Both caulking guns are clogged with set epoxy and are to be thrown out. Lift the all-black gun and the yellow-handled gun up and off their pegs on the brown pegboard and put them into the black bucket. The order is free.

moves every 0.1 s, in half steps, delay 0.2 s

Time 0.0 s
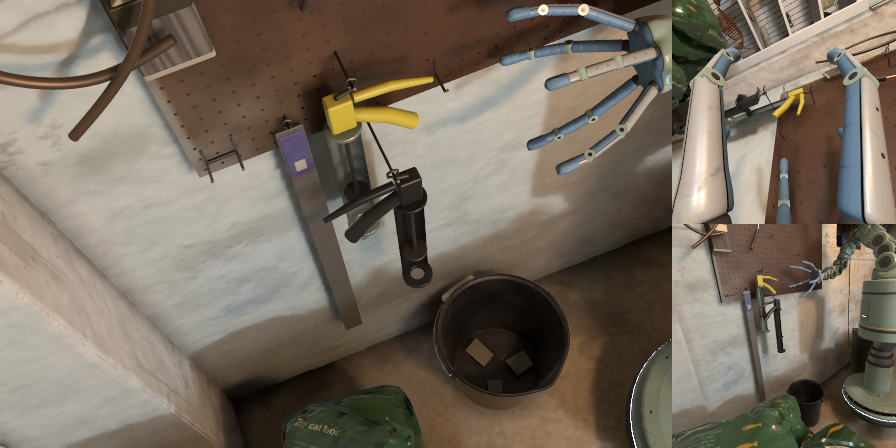C562 R535689389404507475474477594182t500400692i595469692m559581692r441581692l405469692e646645414

hold
R495500493502500496500
R486504483503500488500
R473508467506498478500
R464510454509496471500
R457510446511496467500
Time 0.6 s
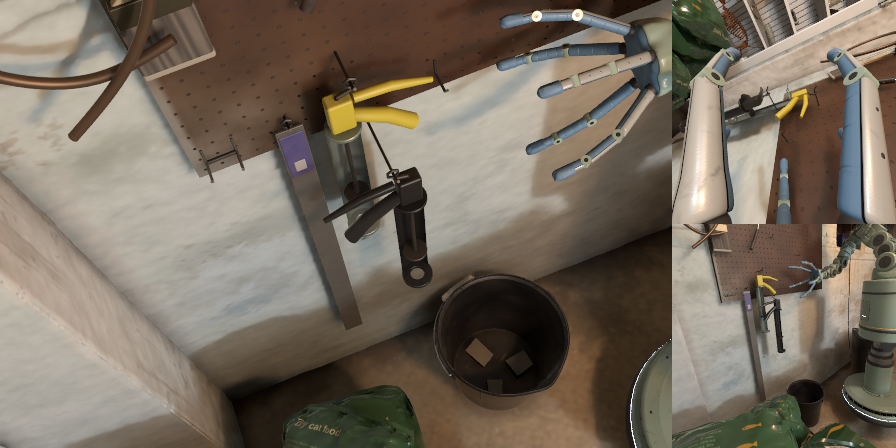C562 R532690385404515475472477593182t500400692i595469692m559581692r441581692l405469692e644641411

R456512439512498463500
R454510441514498463500e434440451
R454512441516498463500
R456512441518498462500
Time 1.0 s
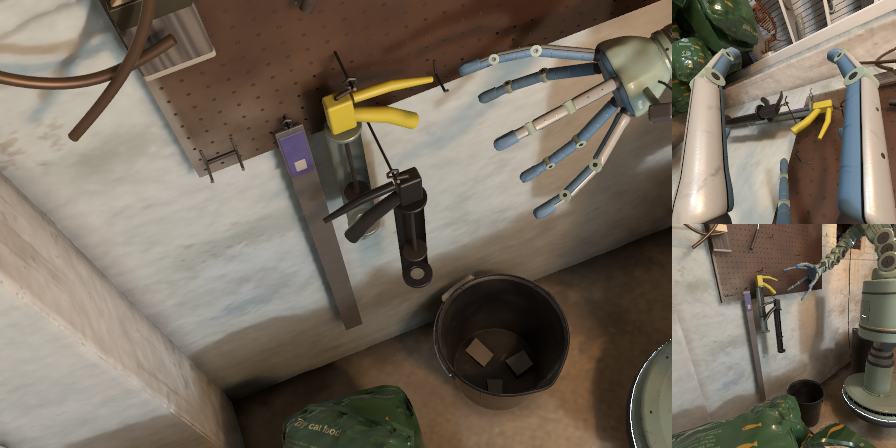C562 R523694373412541474463478590182t500400692i595469692m559581692r441581692l405469692e633630402

R458510442518500464500
R457510444521500466500
R457506450525502468500
R459502452529502473500
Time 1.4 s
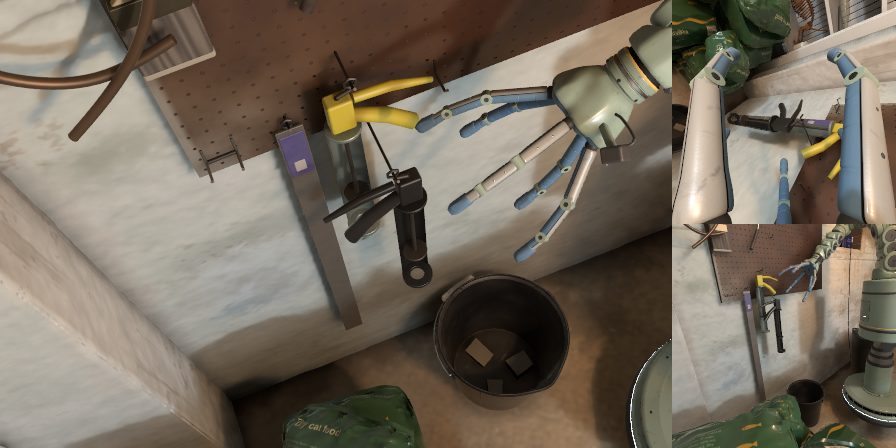C562 R515699361427565480456477587182t500400692i595469692m559581692r441581692l405469692e612615388

R464502454529502475500
R467502463534506479500
R471500467538508484500
R478500476539510490500
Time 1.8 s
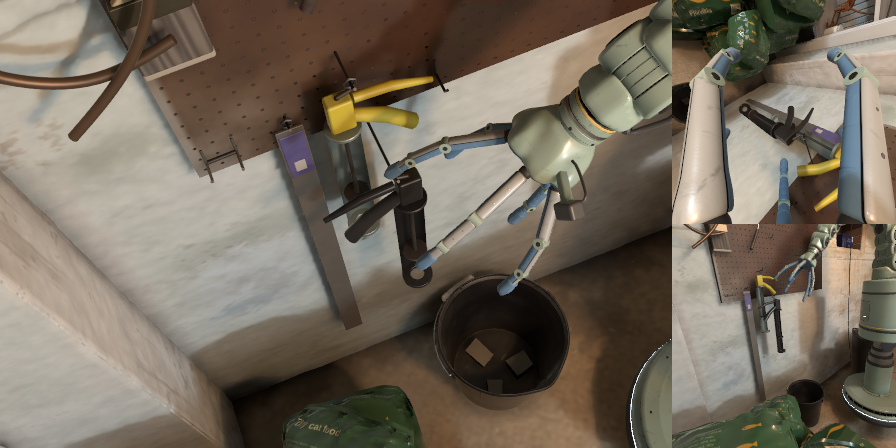C562 R508701352441580496452468582182t500400692i595469692m559581692r441581692l405469692e595607370

R484500482539512494500
R489502491538514500500
R492504495538516504500
R498508504536518506500
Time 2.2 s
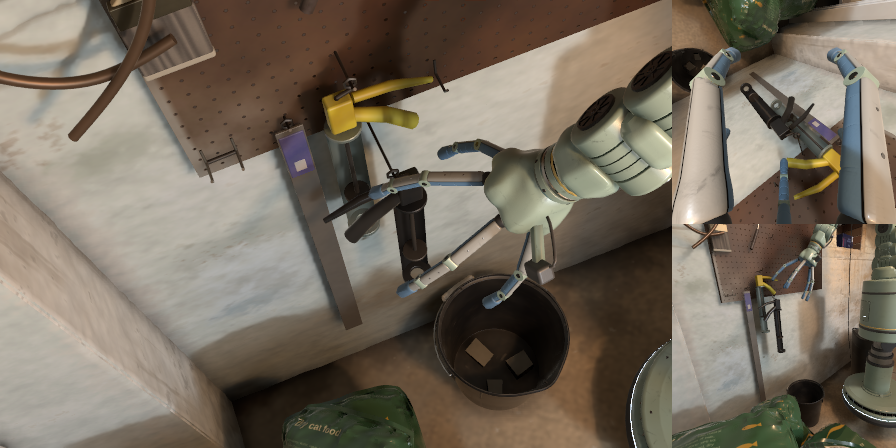C562 R505701350446581523456450574182t500400692i595469692m559581692r441581692l405469692e583602346

R496508504533520509500
R497510508533522509500
R495514508531524511500
R493516511531526513500
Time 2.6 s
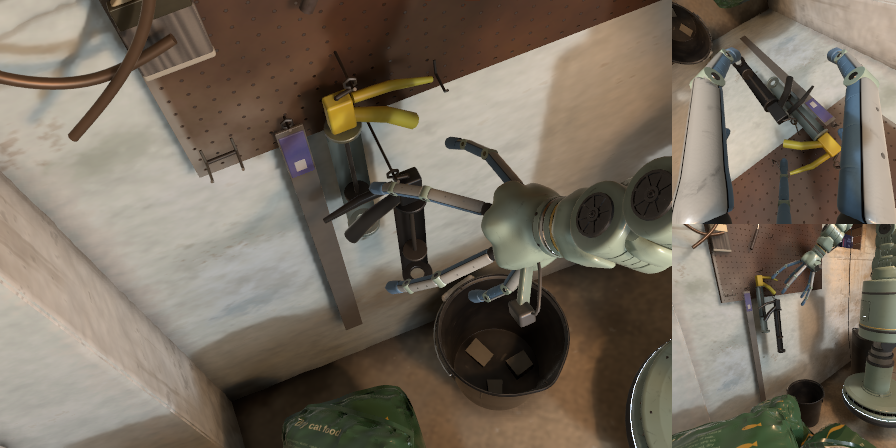C562 R505702353447569549469430565182t500400692i595469692m559581692r441581692l405469692e577606324

R491522511529526513500
R487528509527526511500
R483534510525528511500
R479538508525528511500
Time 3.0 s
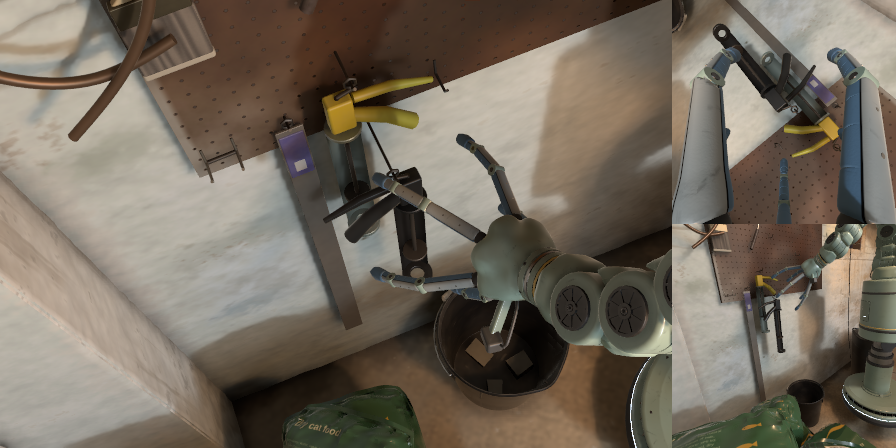C562 R503705356453552571487416553182t500400692i595469692m559581692r441581692l405469692e568620307

R479540506521528510500
R481536506517522508500
R487526507514516505500
R492516503508508503500
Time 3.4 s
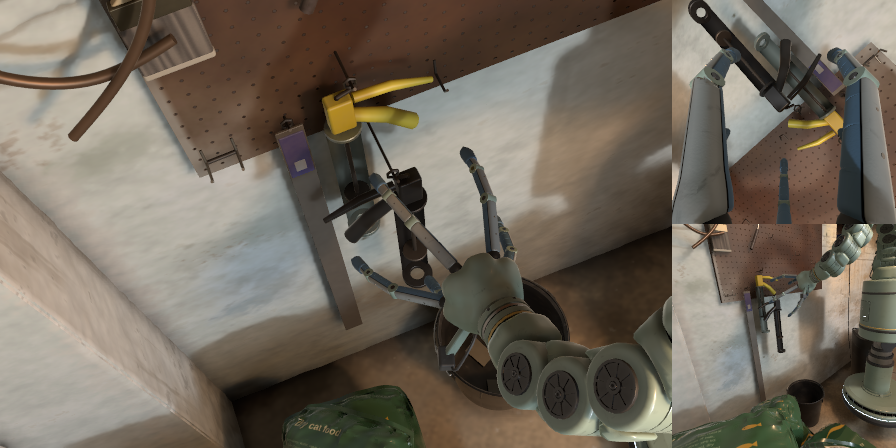C562 R499711358466538586502409541182t500400692i595469692m559581692r441581692l405469692e557640295

hold
hold
hold
hold
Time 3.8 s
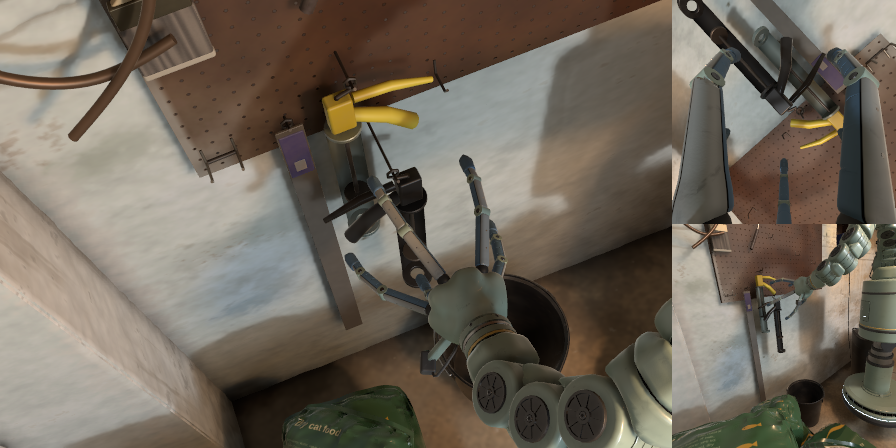C562 R498712359468534588505407538182t500400692i595469692m559581692r441581692l405469692e556645293

Rt500496498i499500499m507510495r501499499l501500499
Rt500498499i486504504m511515492r506491503l514504504
Rt500499499i482506505m511515491r507490503l514505504
Rt500501500i482506505m511515490r507490503l515505504
Rt500501500i488504502m510514489r505493501l509503501
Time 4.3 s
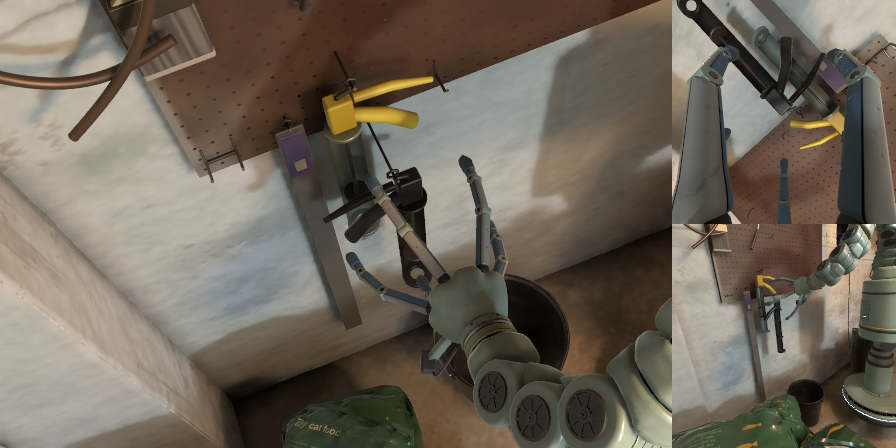C562 R498713359468534588505407538182t500397690i588471693m567592686r445576693l412471693e556645293

Rt500502500i492503500m510514488r504494500l507502500
Rt500502500i494502500m509512489r504495500l506502500
Rt500503501i494502500r504495500l506502500
Rt500504501i493502500m503504496r504495500l506502500
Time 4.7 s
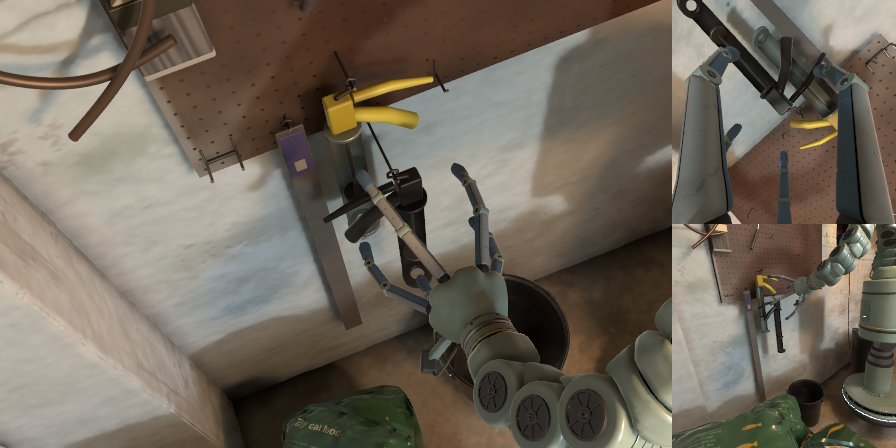C562 R498713359468534588505407538182t500400690i571477696m580610672r452566694l425476695e556645293

Rt500504500i494502499r504495499l506502499
Rt500503500i495502499r504495499l506502499
Rt500504501i495502499r504495499l505502499
R500502504t500506501i495502499r504494499l506502499
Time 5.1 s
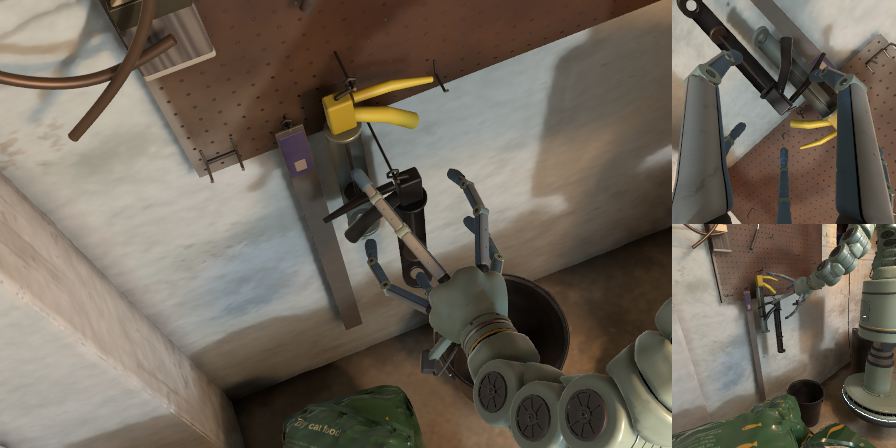C562 R498713359468534588505407538182t500404691i563480696m584616667r457559694l433478695e556645293

R500508520i495502499r504494499l506502499
R500514540t500504500i495502498r504495498l506502498
R497518554t500505500i495502498r503496499l506502498
R494520558500500502500t500505500i495502498l505502498
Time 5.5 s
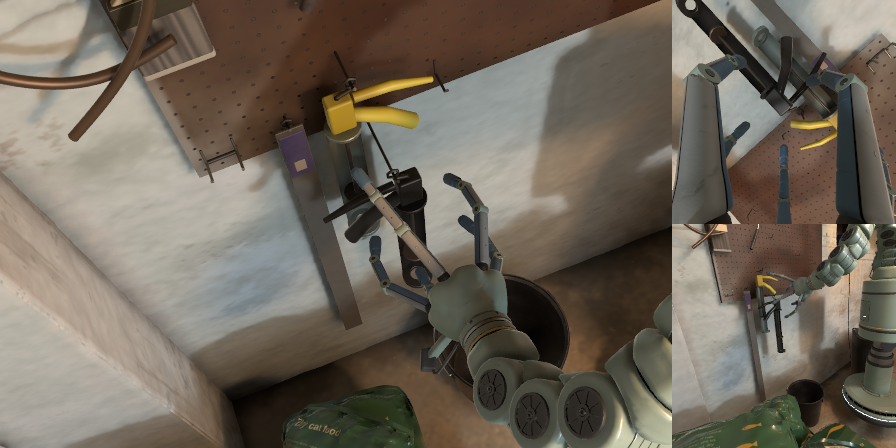C562 R498714361468534588505407537182t500411692i557482695m584616667r462552693l441481694e555646296

R491520551t500506500i495502498
R488518545t500506500
R486514539t500506500
R489510531t500506500
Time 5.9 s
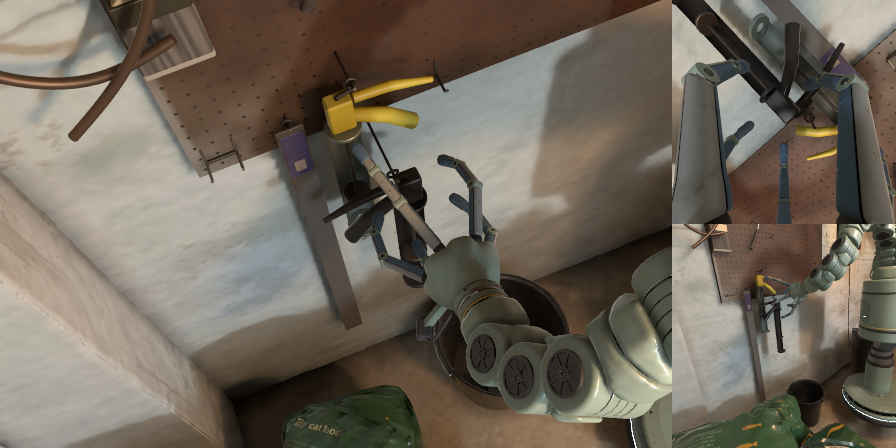C562 R496718373468534589505407537178t500418692i549484692m584616667r464549692l447483691e551649304

R496506518t500506500
R499502506t500505500
hold
hold
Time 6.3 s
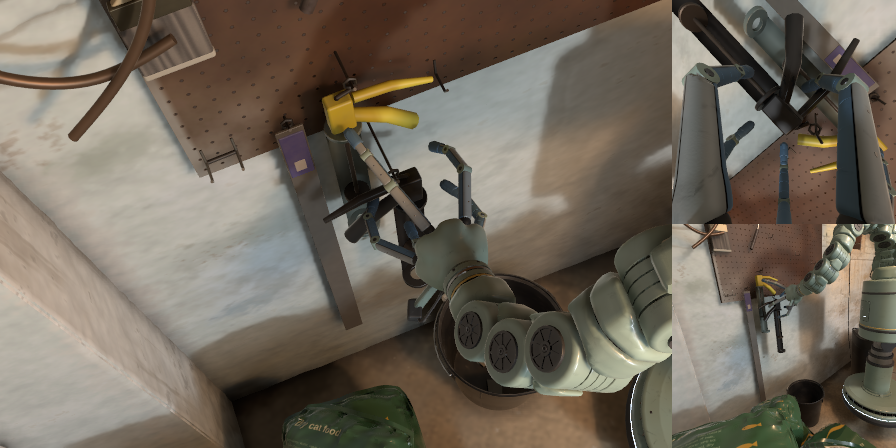C562 R495720378468534588505407537173t500426692i549484691m584616667r464549692l447483691e550650307

Ri489504500r507490500l513504500
Ri493502503r508488501l509503503
Ri483506497r511485499l518506498
Ri483506497r511485498l518506497
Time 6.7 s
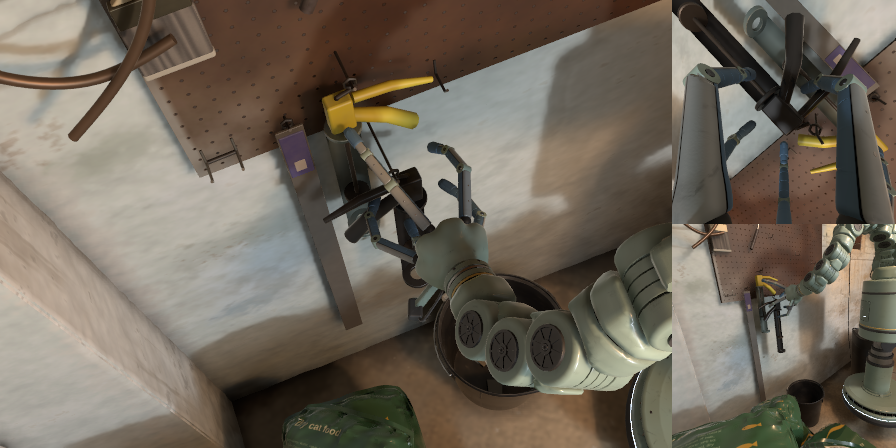C562 R495719378468534588505407538165t500427692i541487692m584616667r470542692l456486692e550650307

Ri483506496r511485497l518506497
Ri486505497r510486497l515505497
Ri487504497r509488497l514504497
Ri486505496r508489497l514504497
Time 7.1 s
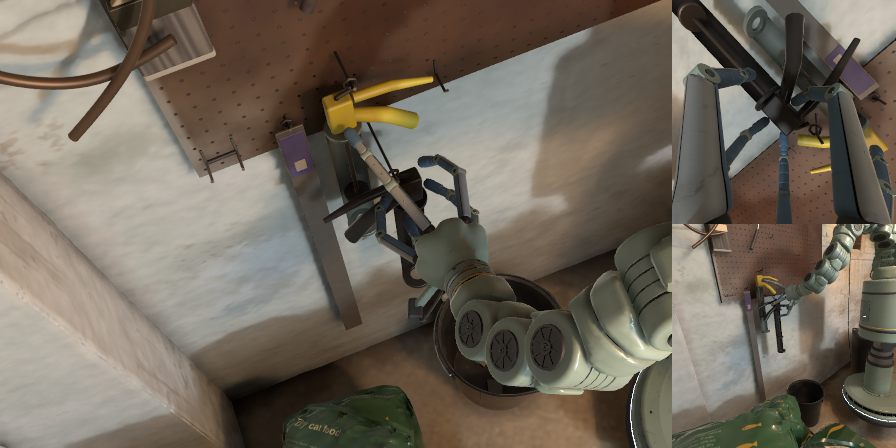C562 R495719378468534588505407538151t500427692i523493689m584616667r483523689l476492689e550650307

Ri485505496r509488496l514505496
Ri484505495
Rr507491497
Rr507492497l511503496
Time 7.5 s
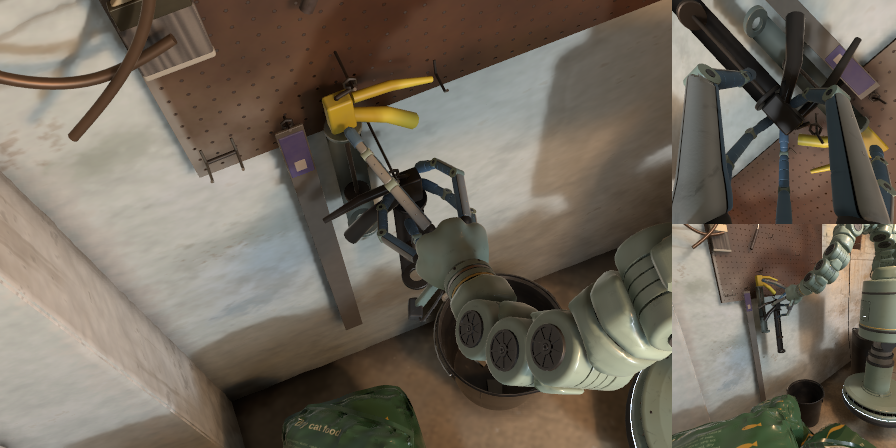C562 R495719378468534588506407538148t500427692i523493689m584616667r485520689l481494689e550650307

Ri483505494r507492497l511502496
R500496498r507493497l511502496
R502492496
R505490490
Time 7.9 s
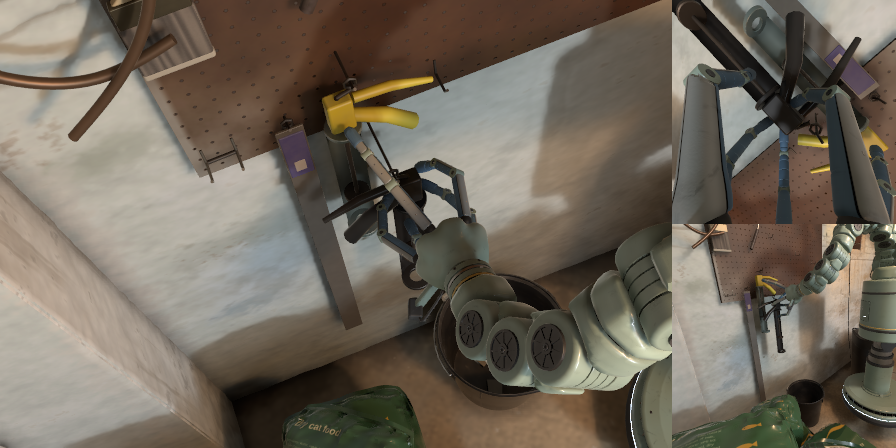C562 R495719378468534588506408538148t500427692i523493689m584616667r485520689l481494689e550650307

R507492487
R506490484500500500500
R506488484
R506484484
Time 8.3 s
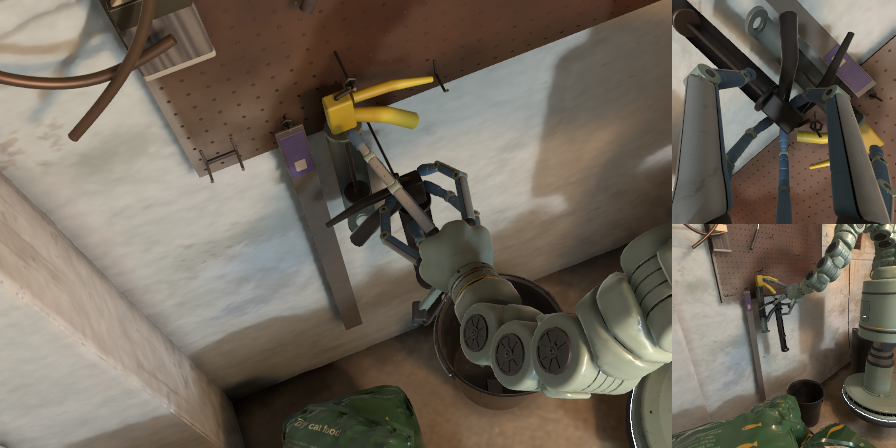C562 R496718376468534588505408538147t500427692i523492690m584616667r486519689l481494689e551648306

R506482480
R507482473
R512484463
R517488451
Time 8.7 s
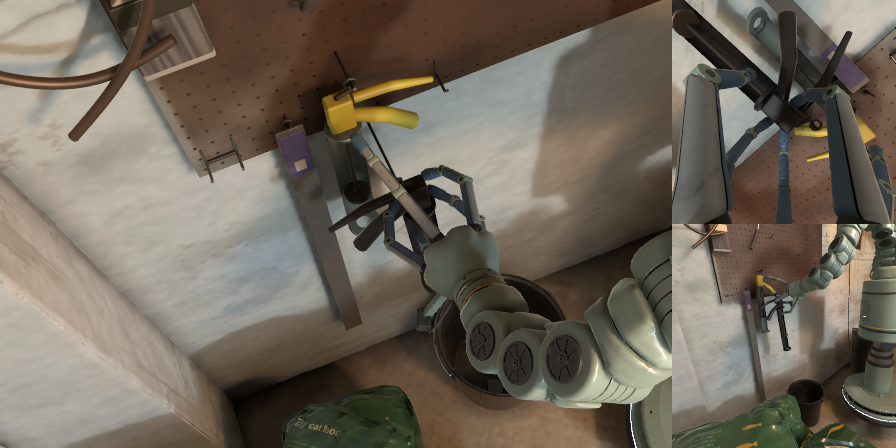C562 R497715372468534588505408538146t500427692i523492690m584616667r487518689l481494689e553645303

R524492442
R530504439498498500500
R540518446496496498500
R549548477494494495500
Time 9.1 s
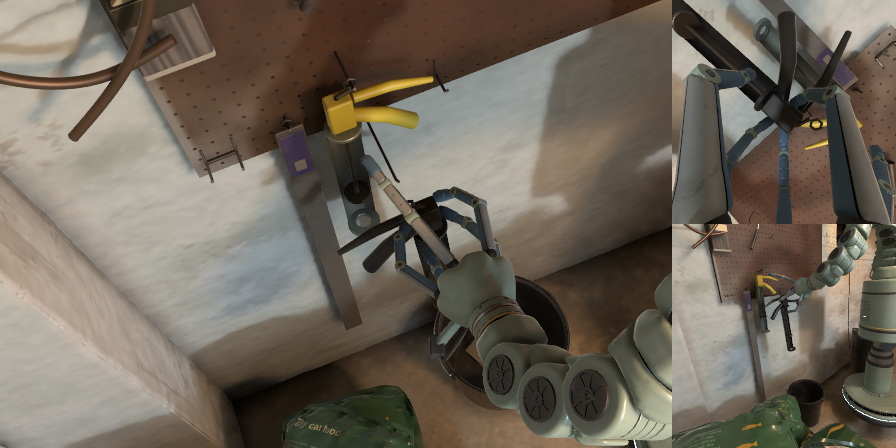C562 R502714360467535588505408538146t500427692i524492690m584616667r487518688l481494689e557643294

R552574507490490495500
R551588531489490493500
R548588539487490493500
R543586548487488493500
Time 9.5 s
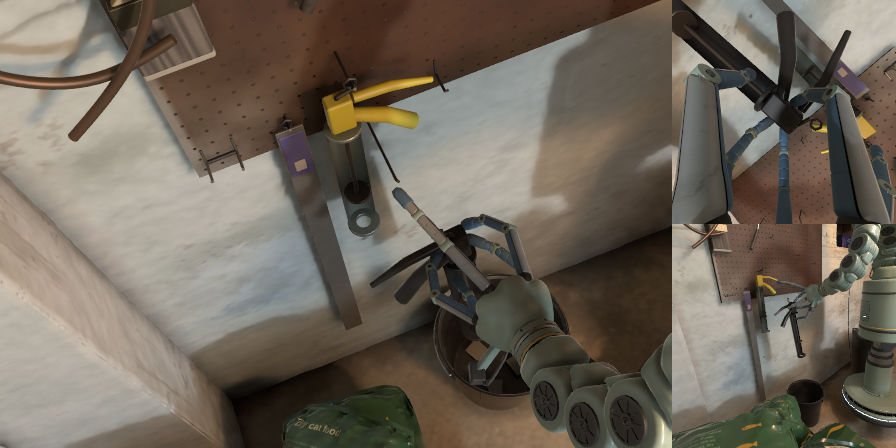C562 R512728359462541583499410544146t500427692i524492690m584616667r487518688l481494689e560647295

R539584556487488493500
R536580562487488493500
R532578565487488493500
R527574573486490495500
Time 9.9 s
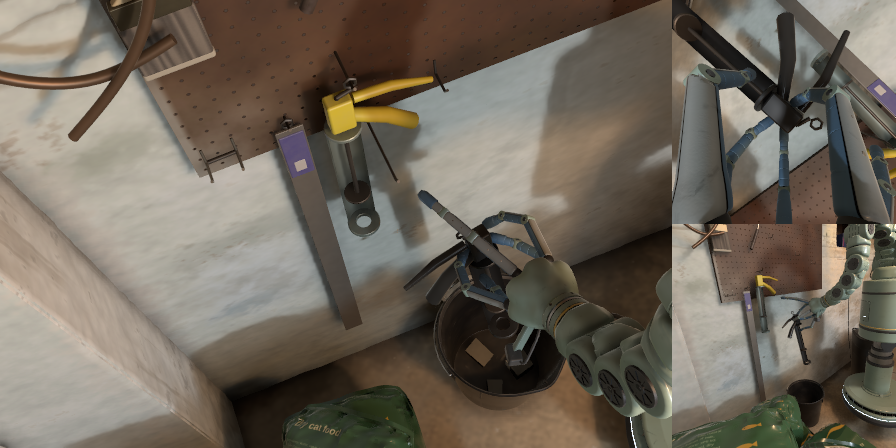C562 R520747370457550575490414551146t500427692i524492690m584616667r487518688l481494689e559656305

R527572573487490493500
R526566567489490493500
R520556558488490495500
R514542544490492497500
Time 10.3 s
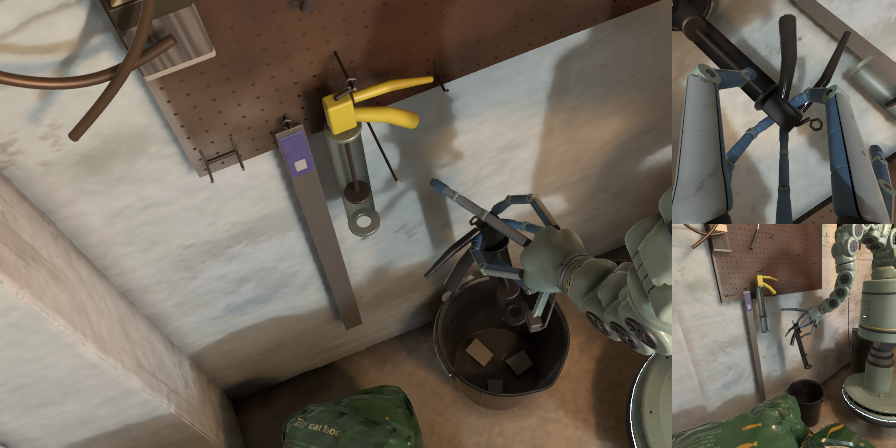C562 R526763385454558568481419556146t500427692i524492690m584616667r487518688l481494689e557666322

R511528529494494497500
R507512513
hold
hold
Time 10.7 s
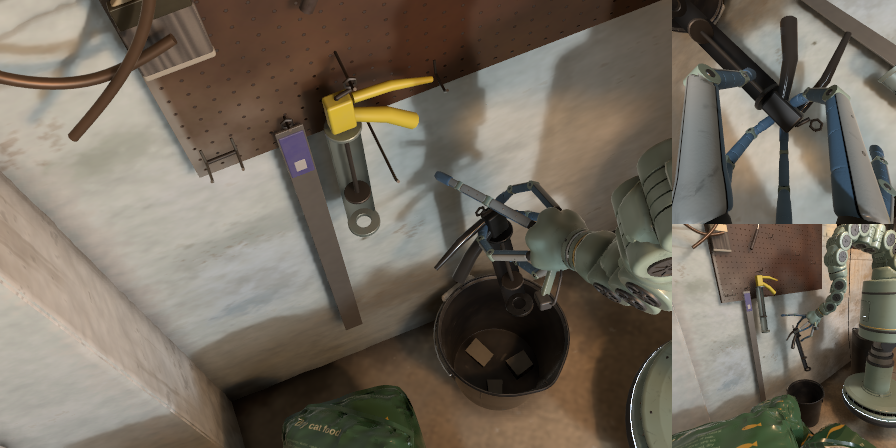C562 R528770391452562563477422559146t500427692i524492690m584616667r487518688l481494689e557671333

R500498500
hold
R500506500
R500520500e499520494
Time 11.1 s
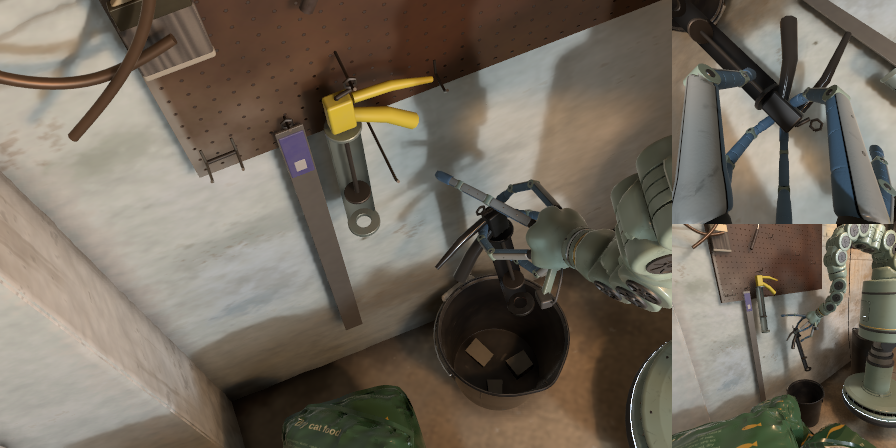C562 R528770391452561563477422559146t500427692i524492690m584616667r487518688l481494689e557671333

R502536500498500500500e501534494
R500546500e500546500
R500554500e498554502
R500552498e498554500
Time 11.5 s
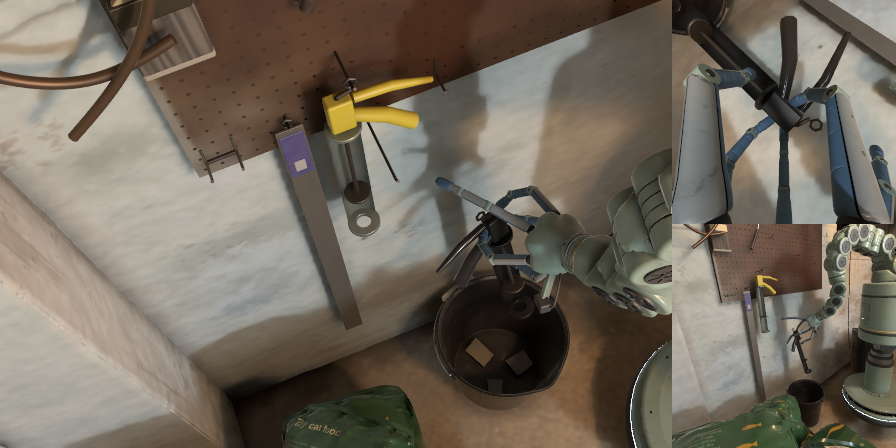C562 R528777391452562562477423559146t500427692i524492690m584616667r487518688l481494689e557678332

R500546498e500546500
R500542498e500542500
R500544500e500544500
R500544500e500544500
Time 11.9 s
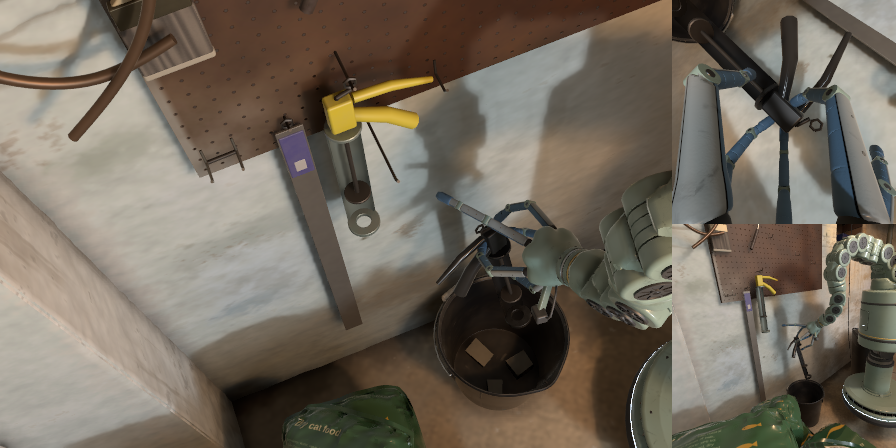C562 R528788391453562563477423559146t500427692i524492690m584616667r487518688l481494689e556689332

R500540500e500540502
R500532500e500530498
R500518498
hold
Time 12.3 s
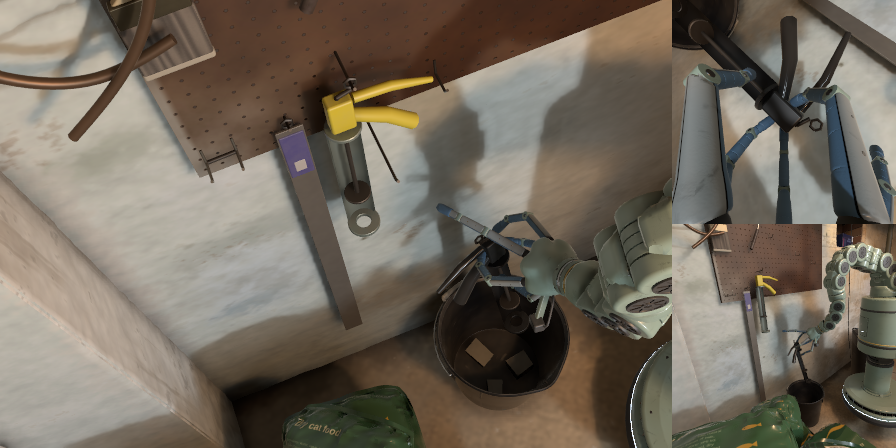C562 R528797391452562562477423559146t500427692i524492690m584616667r487518688l481494689e557698332

hold
R502500500
hold
hold
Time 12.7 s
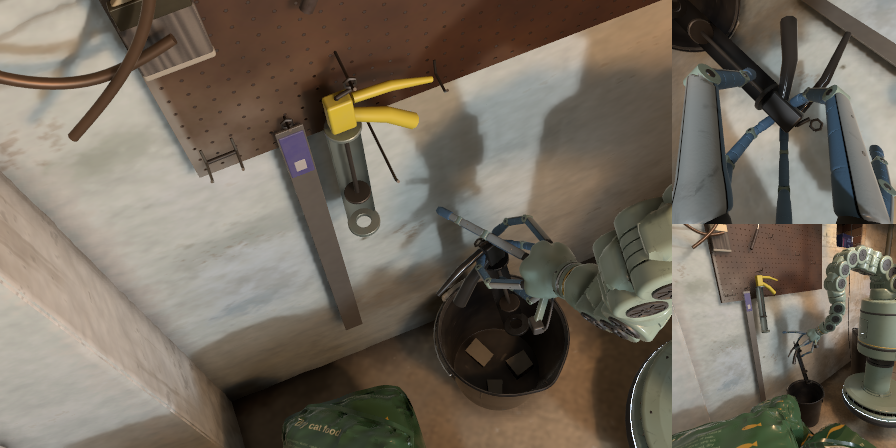C562 R528798391452562562477423559146t500427692i524492690m584616667r487518688l481494689e557699332

R502508496500494500500
R507520491500486500500
R509534487500478500500
R510544483500476502500
R510564485498480502500
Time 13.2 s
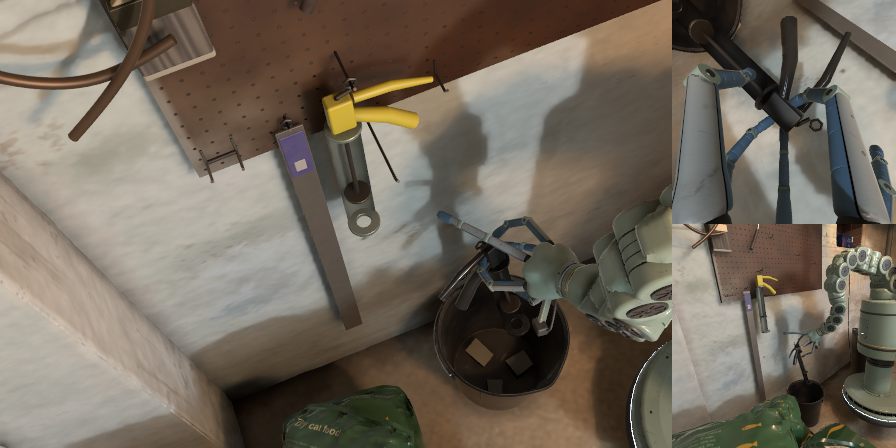C562 R529801390449562559473423557146t500427692i524492690m584616667r487518688l482494689e558704333

R505582488498484500500
R503590494
R504592498
R500592500
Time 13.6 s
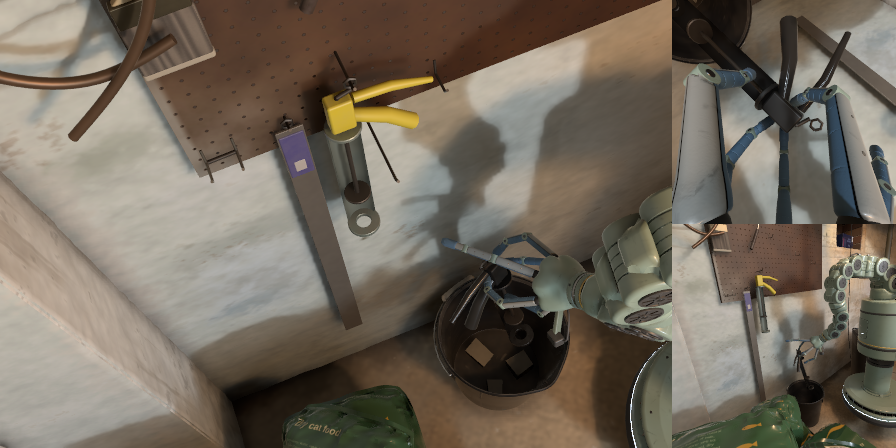C562 R529816387441562552466423553146t500427692i524492690m584616667r487518688l482494689e560721338

R500588500496498498500
R498584500491498491500
R498580502483500484500
R498574502480500480500
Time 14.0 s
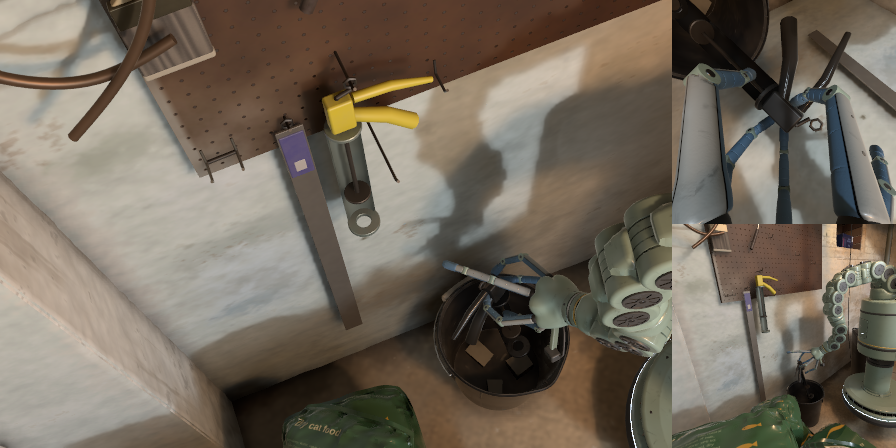C562 R530836387442563551464424554146t500427692i524492690m584616667r487518688l482494689e562737344

R498568502480498478500
R498560502480498478500
R496550502480498480500
R496542504482500480500
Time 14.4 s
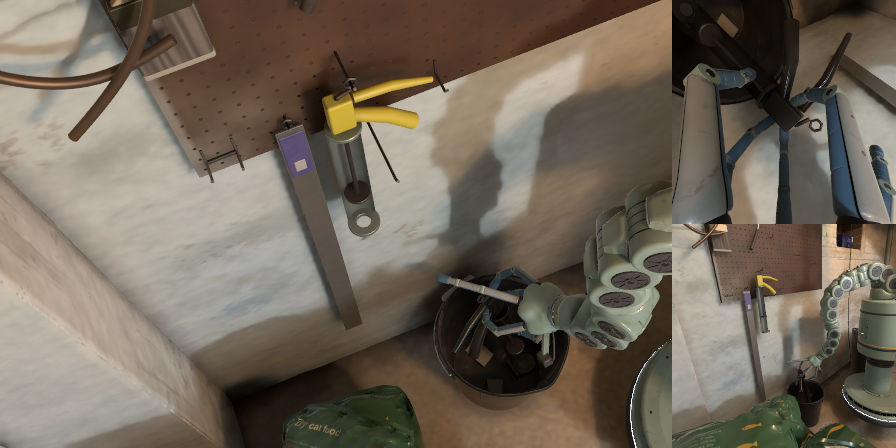C562 R529853386452577542454437563146t500428692i524492690m584616667r487517688l482494689e561741354

R498536504482500480500
R498530502484500482500
R500526502485500485500
R500518502489500489500e498504524
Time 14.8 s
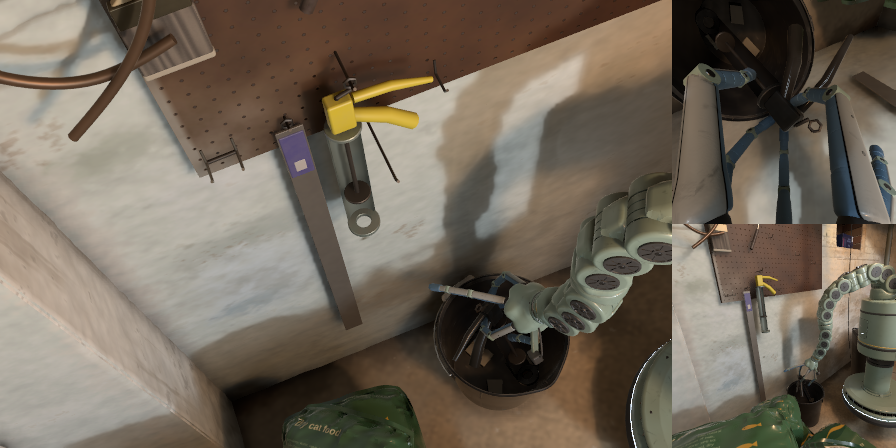C562 R529863387464588532447452570146t500428692i525492690m584616667r487518688l482494688e560742360

R500510502491500491500e499502526
R500504500492500495500e500500520
hold
R500498500
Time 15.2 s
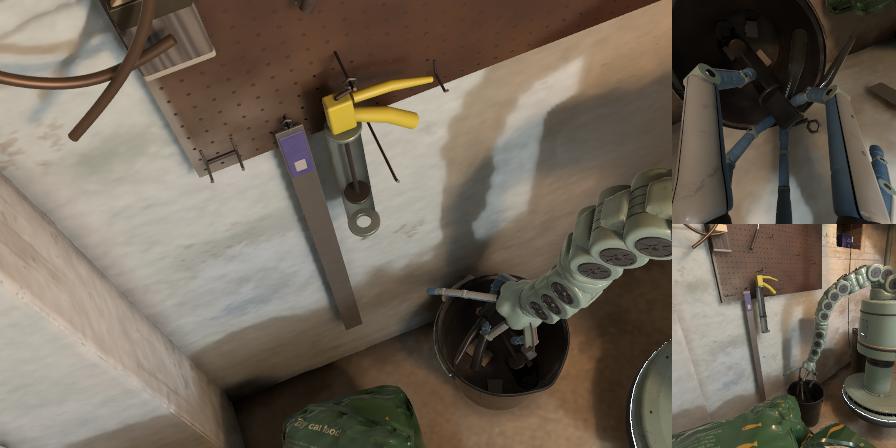C562 R530867386472592526443462573146t500428692i525492691m584616667r487518688l483494688e559742364

hold
hold
hold
Ri513496501m491488511r494509500l491497500
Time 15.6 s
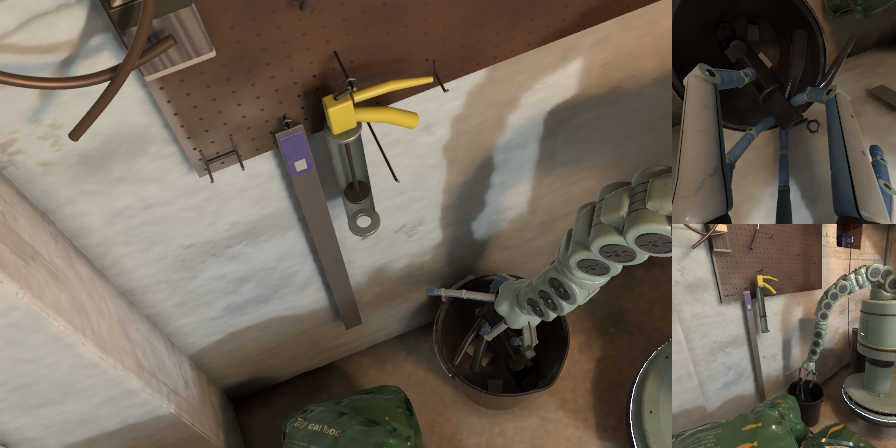C562 R530867386471593525443463573146t500428692i525492691m584616667r487518688l483494688e559742364

Ri514495502m490486512r489515504l491497499
Ri515495502m490486512r489515504l492497499
R500502500i514495501m490486510r489515503l487496501
Ri512496499m489485509r489515501l483495503
Ri512496499m489485509r489515501l483494503
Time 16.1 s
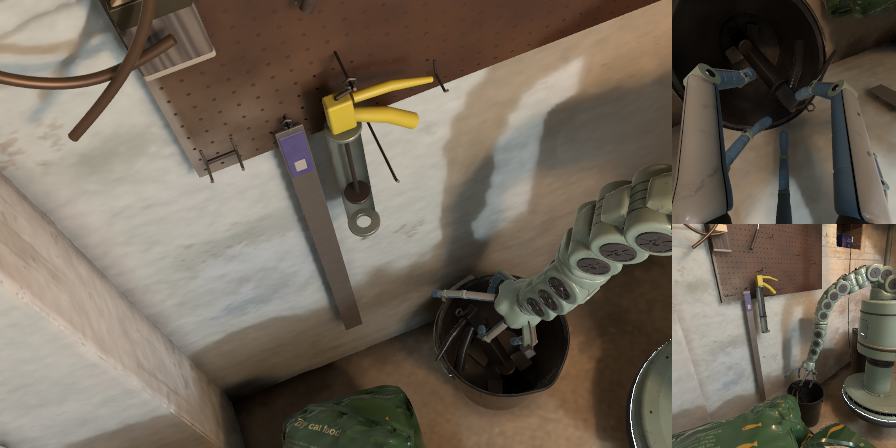C562 R530867386471593525443463573146t500428692i539487692m573601679r477532692l474492687e559742364

Rm489485508r489515500l486495502
Rm489484507r489516499
Rm491487505r489516499
Rm494491503r489516498
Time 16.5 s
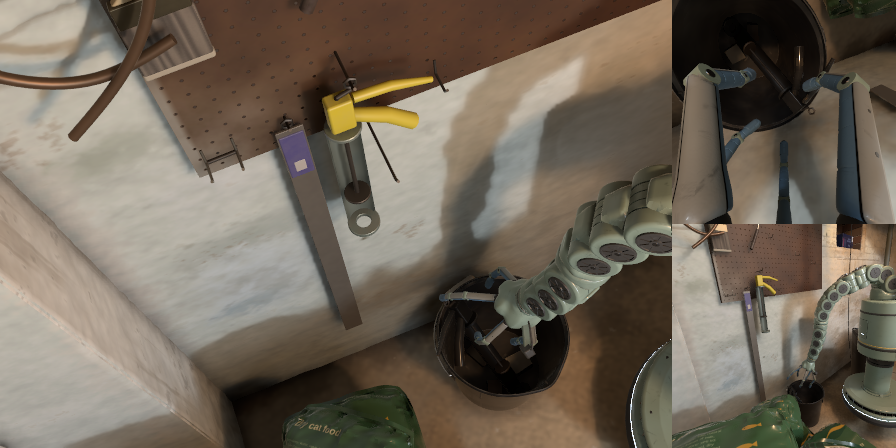C562 R530867386471593525443463573145t500428692i552483692m559582691r463551693l454485691e559742364

Rm495493501r489516496
Rr489515495
Rm497496500r489515495
Rm497495500r489515494
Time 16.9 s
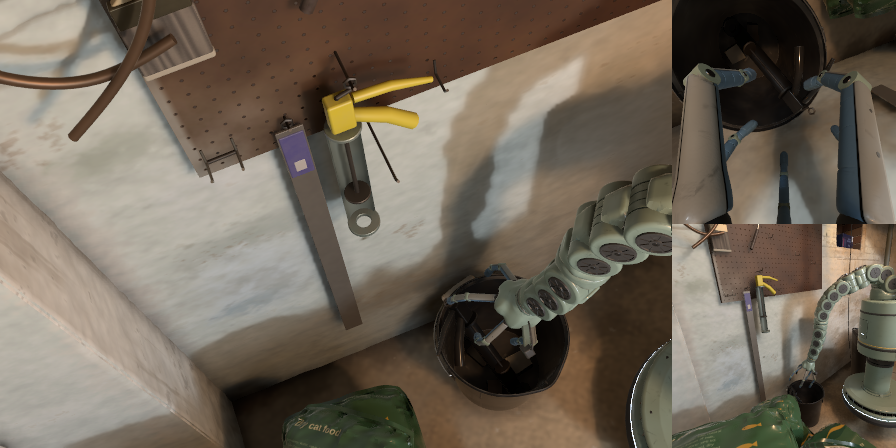C562 R530867386471593525443463573151t500428692i553483691m550569695r448571689l452484691e559742364

R500490498m496495500r489515493
R501470494502500500500m496495500r490514493
R501444490504500500500m497495499r492510494
R505420486504500500500m497495499r494508496
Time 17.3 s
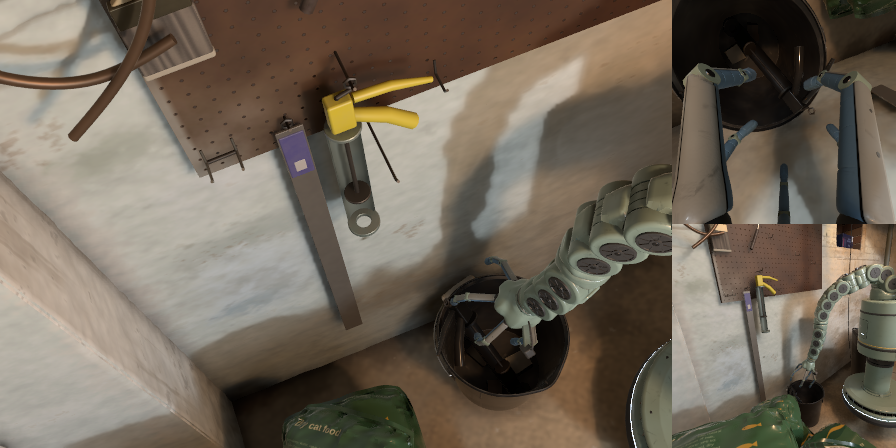C562 R530866386471593525443463573162t500428692i553483691m546563695r434591682l452484691e558740364

R501402486506502501500m497495499r496506497
R502396484508502501500m496495499r496505498
R498392482510504501500m496495499r496505498
R492390481510504501500m496495499r496505497
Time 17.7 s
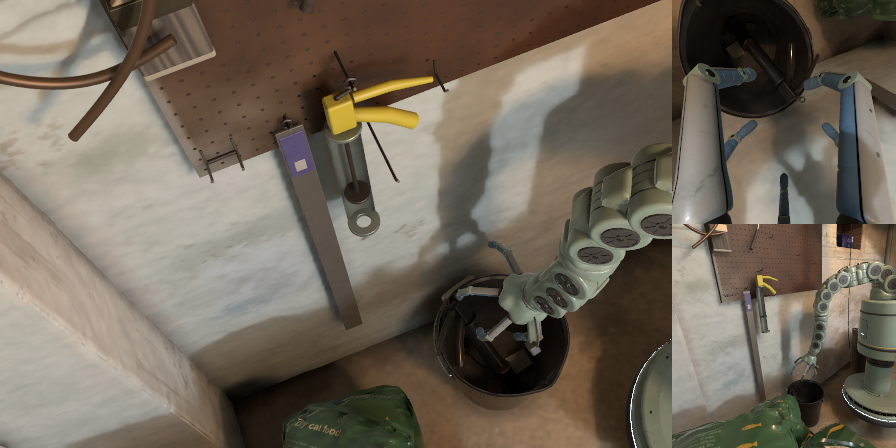C562 R531848383470591528444460572166t500428692i553483691m541557694r426601676l452484691e555721359

R484390478512504501500m496495498r496506496
R480390478514504503500r496506496e494406417
R478392476516506504500m499498499r496505496
R474394477516506504500r496505496
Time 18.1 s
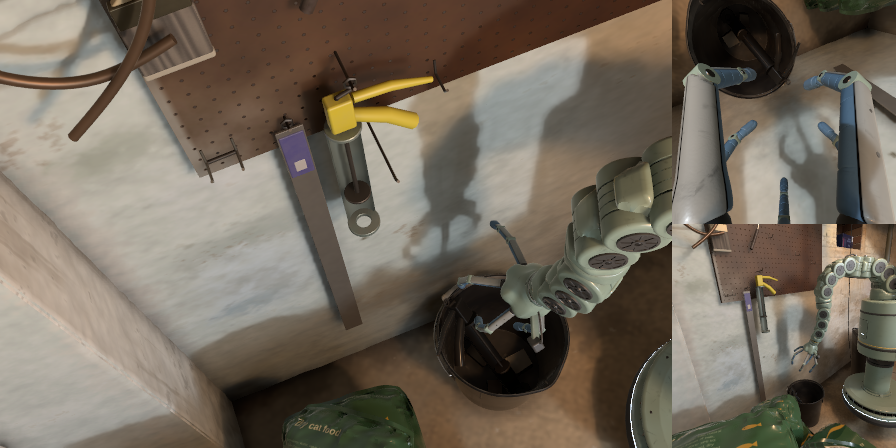C562 R528825380469588535446453570166t500428692i553483691m536549692r421608672l452484691e553700345

R469394473516504504500r497504496
R470396475518504504500
R468396475518506504500
R470396475516506504500
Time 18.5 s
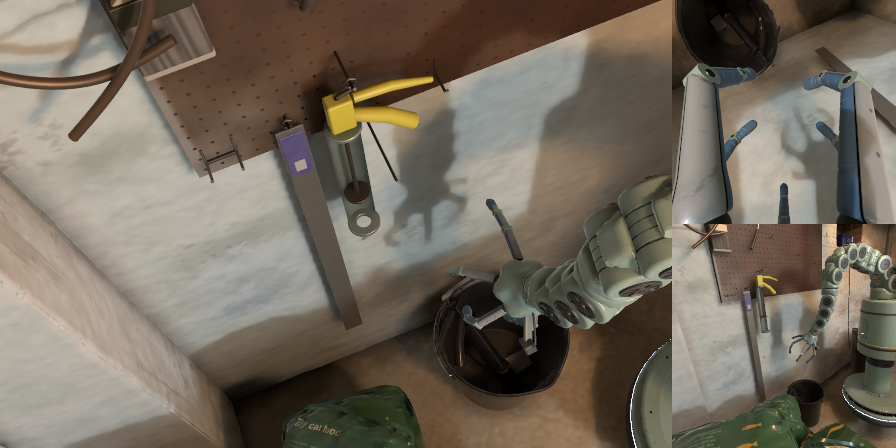C562 R522801376467582546450443566170t500428692i553483691m535549691r417615667l452484691e554683329

R470396475516506504500
R470396477518506504500
R470398477518504504500
R470398477520504504500
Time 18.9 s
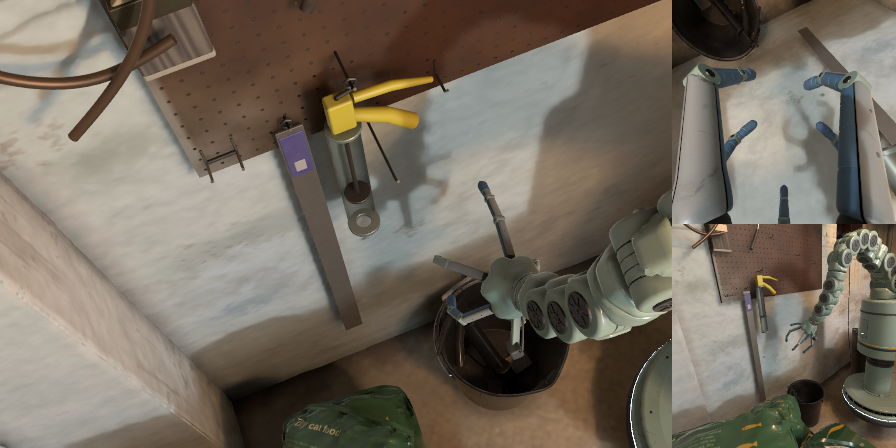C562 R515778372466575556455434560171t500428692i553483691m535549691r416615666l452484691e557667322

R468396477518506504500
R468396477518506506500
R468394481518506506500
R466394481520504506500
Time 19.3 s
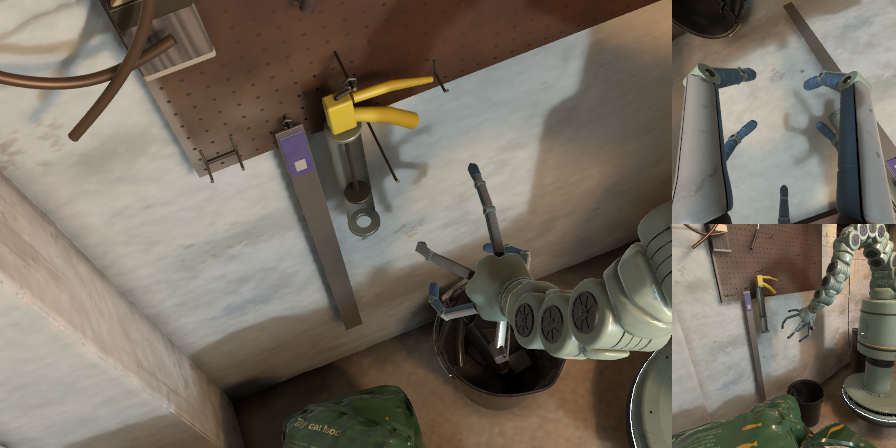C562 R509756368466568566458427554171t500428692i553483691m535549691r416615666l452484691e560655316

R463394484518504506500
R463396486518504506500
R461394488520504506500
R461396488520504506500
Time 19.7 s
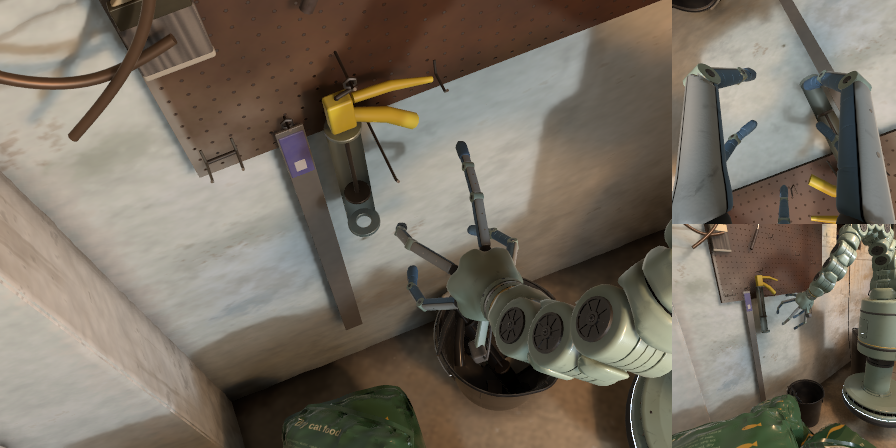C562 R502733364466559574462420546171t500428692i553483691m535549691r416615666l452484691e563646311

R460396494518506506500
R460396500518504506500
R457396506518504506500
R455396512518504506500
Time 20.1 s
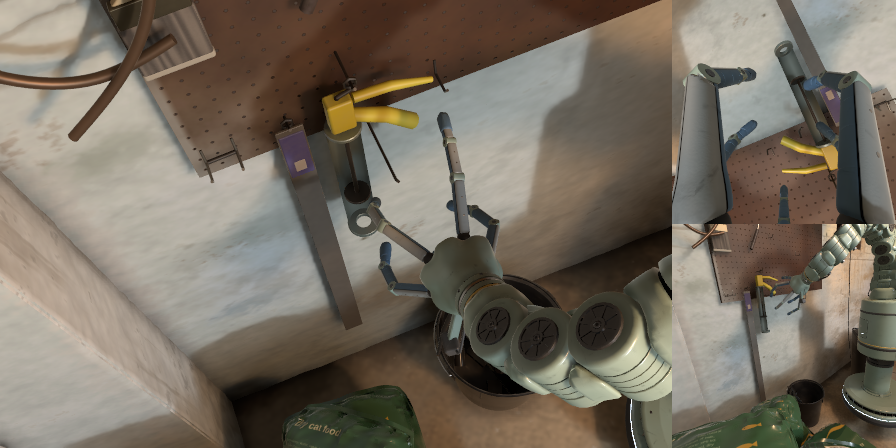C562 R495710363467549581466414538171t500428692i553483691m535549691r416615666l452484691e563642306

R454402516516504506500
R458410516515502508500
R467426513514502505500
R475446510510500503500
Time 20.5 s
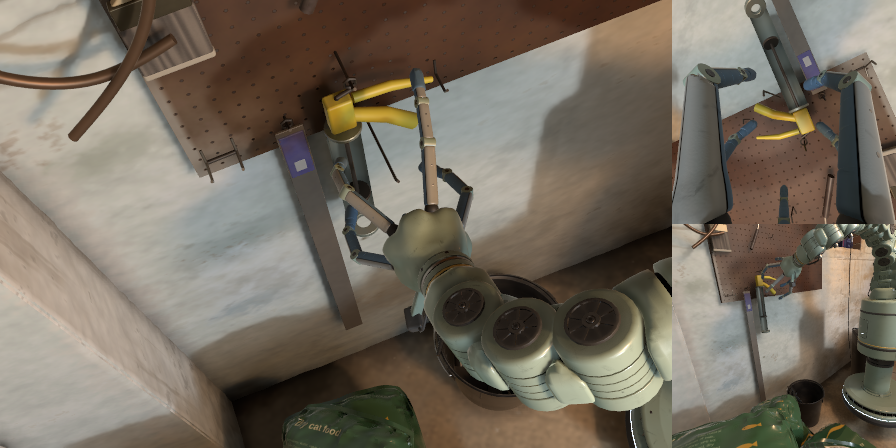C562 R486689366469540586470410531171t500428692i553483691m535549691r416615666l452484691e559641303

R483468506506500503500
R491486505
hold
hold
